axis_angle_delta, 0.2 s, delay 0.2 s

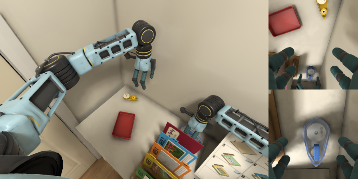R 473 -140 62, 1 0 -100, 95 -32 1, 85, tips 19 -51 131, 19 51 131, -19 51 131, -19 -52 131. L 538 138 256, -1 -9 -100, 99 -15 0, 64, tips 19 40 131, 19 -40 131, -19 -40 131, -19 40 131. Base. Camera 126 29 676, 61 24 -75, 36 -93 0

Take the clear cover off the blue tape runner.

right position: 0.7 -0.3 -2.8; rotation: 0.04 1.00 0.06 1.1; gripper: 7.0; thumb: 0.0 1.0 0.0; index: 0.0 -0.7 0.0; middle: 0.0 -0.8 0.0; ring: 0.0 0.8 0.0
left position: 0.0 0.0 0.0; gripper: 6.5; thumb: 0.0 0.0 -0.1; index: 0.0 0.0 0.0; middle: 0.0 0.0 0.0; ring: 0.0 0.0 0.0
base: 0.0 0.0 0.0
